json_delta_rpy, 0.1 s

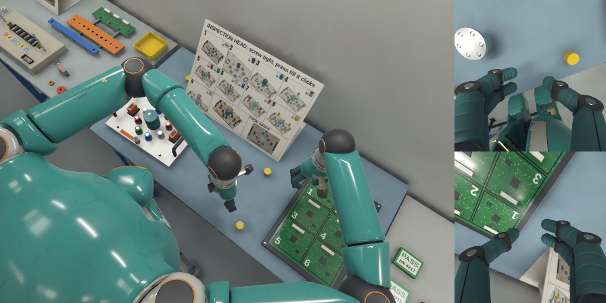R 467 -306 122, 0 0 -100, -59 81 -1, 30, tips 0 -24 145, 12 23 147, -12 23 147. L 295 -133 98, 0 1 -100, -46 -89 -1, 35, tips 0 27 145, 12 -26 146, -12 -26 146. Base. Camera 99 -273 897, 36 24 -90, 60 -80 2

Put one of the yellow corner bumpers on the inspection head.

{"left": {"position": {"x": -6.6, "y": -20.8, "z": -10.1}, "rotation": {"roll": 0.0, "pitch": 0.2, "yaw": 3.9}}}
